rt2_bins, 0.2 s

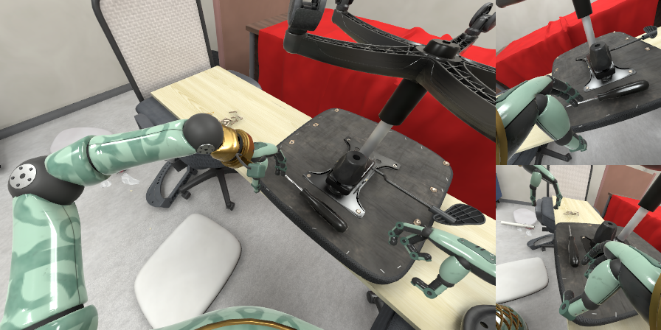R 231 -250 162, -10 51 -86, 98 18 -1, 33, tips 13 8 92, 13 70 93, 5 36 62. L 381 -44 177, -22 -30 -93, -84 54 2, 51, tips -8 -4 101, 18 -67 106, 4 -67 106. Camera 130 1 533, 63 3 -77, 4 -100 0

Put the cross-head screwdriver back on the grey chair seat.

1 128 128 128 128 128 128 151 128 128 128 128 128 128 128 128 128 128 128 128 128 128 128 95 128 128 128 128 128 128 128 128 128
